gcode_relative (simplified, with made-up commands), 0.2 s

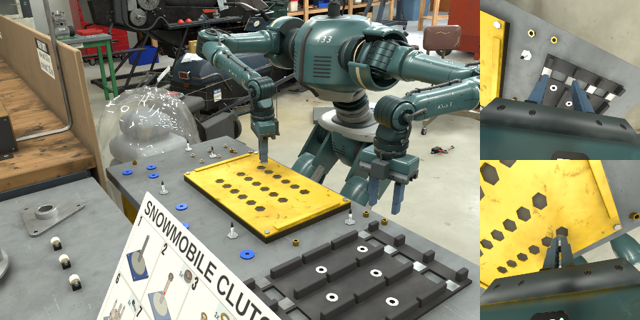R 360 69 59, 0 0 -100, -35 -94 0, 6. L 348 513 94, 1 -1 -100, -18 98 -1, 44. Base. Camera 1050 1072 585, -47 -78 -40, -84 54 -5

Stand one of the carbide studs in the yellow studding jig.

T1 G91 G1 X1.8 Y41.2 Z0.2 A0.0 B-0.2 C-3.0 S0.3
